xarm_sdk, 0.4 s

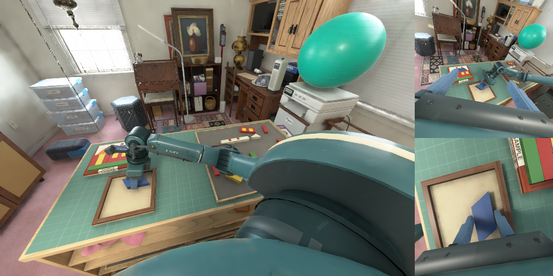R 516 -70 891, 16 29 -94, 87 -49 0, 46. L 466 192 1246, 42 -85 -33, -88 -46 8, 110. Base. Head -43 39. Camera 92 -59 1360, 57 -53 -63, -68 -73 0
right.set_servo_cartesian([516.3, -69.5, 890.7, -179.8, -19.5, 60.8])
right.set_gripper_position(357)
left.set_servo_cartesian([466.2, 191.5, 1246.1, 167.3, -70.0, -50.3])
left.set_gripper_position(850)
base.move(0.0, 0.0, 0.0)
head.move(-43.1, 38.9)

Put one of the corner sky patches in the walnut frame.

right.set_servo_cartesian([515.2, -72.6, 910.8, -179.5, -19.3, 59.4])
base.move(-0.2, 0.0, 0.0)
